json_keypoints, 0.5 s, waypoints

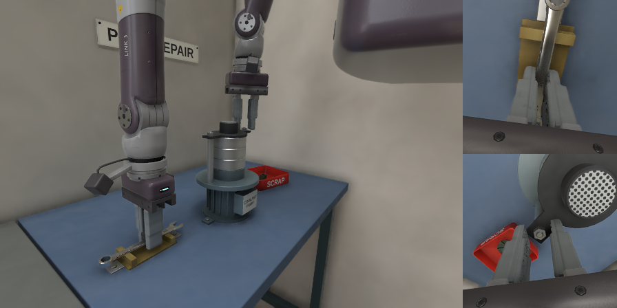R 385 -52 213, 1 0 -100, 63 77 1, 26. L 403 217 21, -1 0 -100, 100 -4 -1, 12. Base. Camera 56 447 276, 58 -79 -23, -80 -60 3
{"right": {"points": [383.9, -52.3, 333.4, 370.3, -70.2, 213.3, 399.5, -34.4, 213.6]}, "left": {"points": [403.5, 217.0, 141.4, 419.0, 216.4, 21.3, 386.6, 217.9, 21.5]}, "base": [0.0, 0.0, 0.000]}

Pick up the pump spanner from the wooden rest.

{"right": {"points": [381.8, -57.6, 360.3, 368.4, -75.7, 240.2, 397.1, -39.6, 240.4]}, "left": {"points": [403.0, 215.8, 170.4, 412.4, 216.1, 50.3, 391.9, 215.6, 50.4]}, "base": [0.1, 0.0, 0.000]}
